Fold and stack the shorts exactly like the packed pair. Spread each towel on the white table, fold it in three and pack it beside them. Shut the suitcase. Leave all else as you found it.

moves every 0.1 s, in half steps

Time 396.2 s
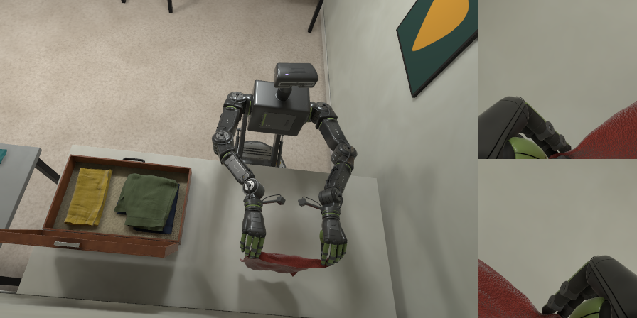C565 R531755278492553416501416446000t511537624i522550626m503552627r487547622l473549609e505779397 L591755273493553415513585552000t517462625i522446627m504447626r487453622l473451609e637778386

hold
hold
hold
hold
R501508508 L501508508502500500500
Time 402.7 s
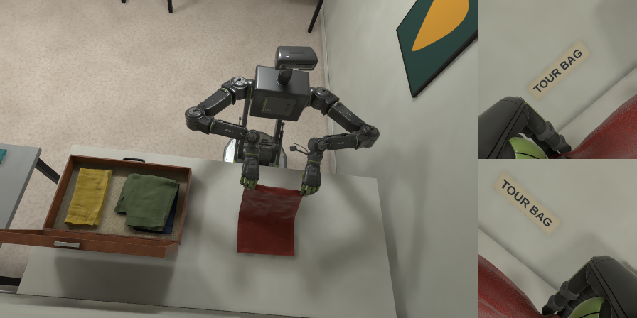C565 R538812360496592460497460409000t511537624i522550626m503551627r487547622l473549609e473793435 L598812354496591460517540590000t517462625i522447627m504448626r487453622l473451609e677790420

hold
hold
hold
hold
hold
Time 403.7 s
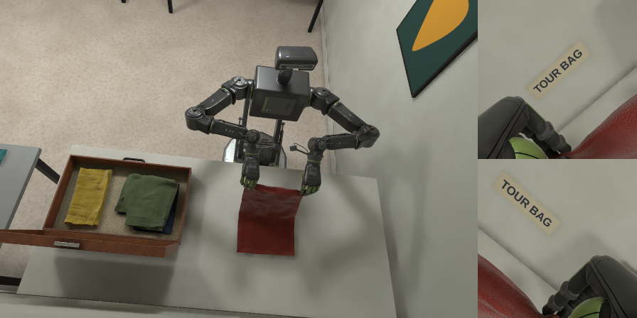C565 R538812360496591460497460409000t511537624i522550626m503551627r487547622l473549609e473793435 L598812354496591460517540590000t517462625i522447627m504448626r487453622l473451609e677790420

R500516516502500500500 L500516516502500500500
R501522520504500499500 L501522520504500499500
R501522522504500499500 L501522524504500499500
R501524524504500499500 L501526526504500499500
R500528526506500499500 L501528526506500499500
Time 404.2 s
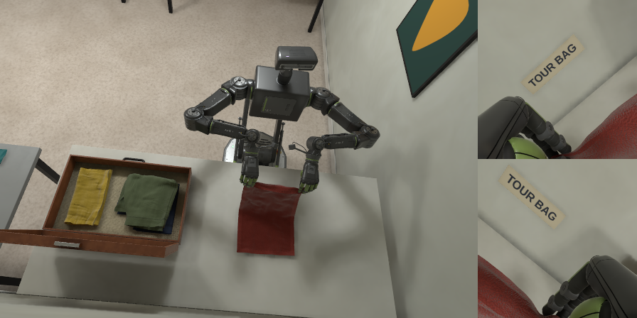C565 R539818365496593462497462408000t511537624i522550626m503551627r487547622l473549609e471795436 L598818360497593462517538591000t517462625i522447627m504448626r487453622l473451609e679792420

R500532528506500499500 L502530528506500499500
R502534530506500499500 L502532530506500499500
R502536532506500499500 L502536532506500499500
R503538534506500499500 L505538534506498499500
R503538534506500499500e491510507 L505540536506498499500e506510503
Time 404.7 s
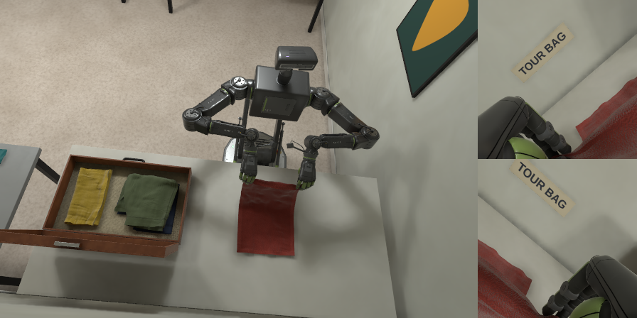C565 R539828373497594467496467406000t511537624i522550626m503551627r487547622l473549609e469800437 L599828368497594467517533593000t517462625i522447627m504448626r487453622l473451609e681796421

R503540536506498499500 L503540536506500499500e506510503
R503540538506498499500 L503540538506500499500e508514503
R501542538508500501500 L503542538508500499500e504516501
R503542538508500501500 L503542538508500499500
R503542540506500499500 L505544540506500499500
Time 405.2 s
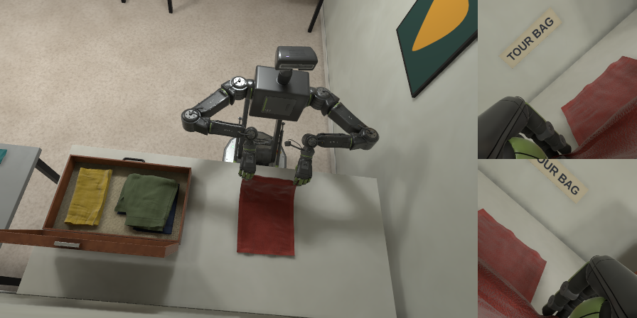C565 R540840383497596473497473404000t511537624i522550626m503551627r487547622l473549609e467804439 L600840378498596473517527595000t517462625i522447627m504448626r487453622l473451609e682800422

R504542542506500499500 L505542540506500499500
R503542540508500499500 L505542540508500499500
R501544538508500499500 L505544540508500499500
R501544538506500499500 L503544538506500499500
R503544536506500501500e498514500 L503544536506500499500e500518500
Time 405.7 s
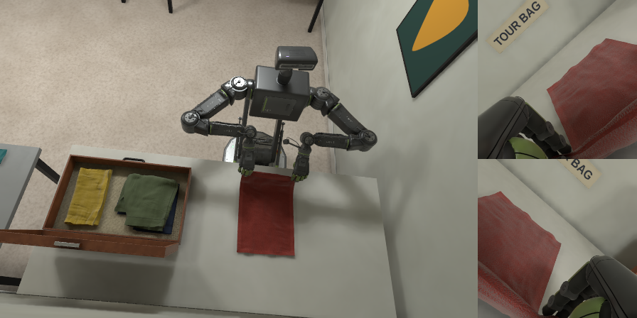C565 R541853394498598479497479402000t511537624i522550626m503551628r487547622l473549609e466810440 L601853389498598479517521596000t517462625i522447627m504448626r487453622l473451609e683806422

R503542534506500501500e500516500 L504544532506500499500e502516502
R502540530506500499500e501524504 L504540530506500499500
R502542528508500499500e499524504 L504540530508500499500
R501542526508500499500e499524504 L504542528508500499500
R501538526506500499500e501524504 L503540524506500499500
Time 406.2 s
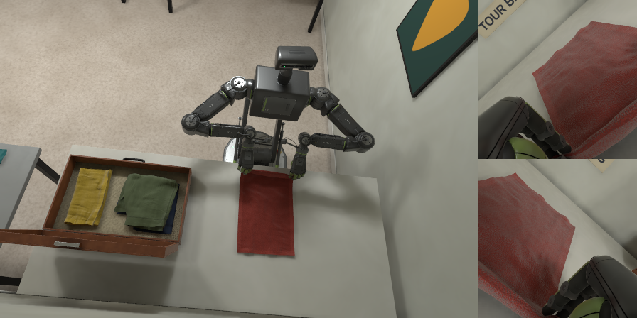C565 R541865402499599485496485401000t511537624i522550626m503551628r487547622l473549609e466816441 L602865397499599485517515597000t517462625i522447627m504448626r487453622l473451609e683812423

R499534524506500499500e501520506 L503536522506500499500
R501534522506500499500t508536482e501518504 L503534520506500499500
R500532518504500499500e502512502 L503530520504500499500
R500530518504500501500e500516502 L504528518504500499500
R500524516504500501500e500514502 L504526516504500499500
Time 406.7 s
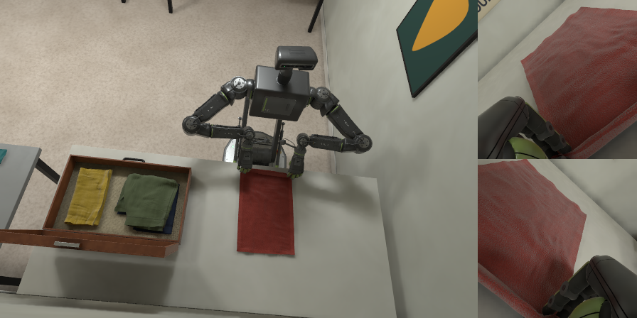C565 R541874407499599490496490401000t511537624i522550626m503551627r487547622l473549609e467821441 L603874402499599490518510598000t517462625i522447627m504448626r487453622l473451609e683817423

R500522514504500499500 L504522512504500499500
R499512508 L501512508
hold
hold
hold
Rt507532485i497482491m502489493r500502500l499502501 Lt502468484i498520491m500508495r500497500l499497501
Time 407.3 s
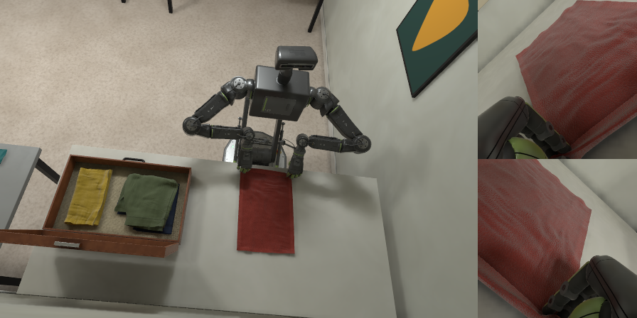C565 R542877409499600491496491400000t511536624i522550626m503551627r487547622l473549609e467823442 L603877404499600491518509598000t517462625i522447626m504448626r487453622l473451609e683819424

Rt505513495i499502500m501502497r500508500l497512502 Lt500488494i499504497m500496498r500489501l498491502
Rt504490500i500515501m501517498r498525502l499523501 Lt499511499i500486499m500482500r500481501l498481501
Rt504481501i500522500m501519499r499523500l501524499 Lt499520500i501480499m501480500r500481500l500479500
Rt503479501i499520498m501517499r501516499l502515499 Lt499522501i500480499m501484500r501488499l501486499
Rt501489500i499512498r502507499 Lt499512501i500490500m500493500r500491499l501492499
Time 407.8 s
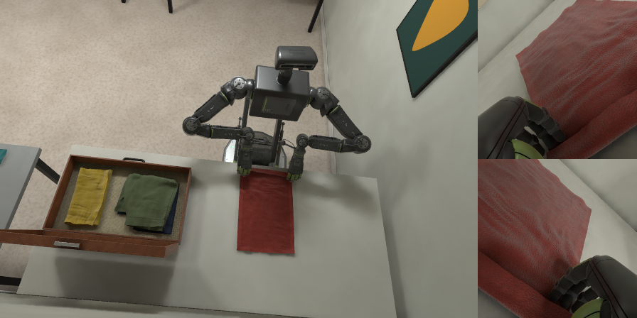C565 R541878409499600492496491400039t515520625i521573625m504573625r487573622l472576610e467823442 L603878404499600492518509598039t515480624i521426625m504426625r488431622l471428610e683819424

R500498502t500497500i500503500m500503500 Lt500503500i500498500r500493500l501495499
Rt500501500 Lt500499500r500495500
hold
Lm500501500
hold
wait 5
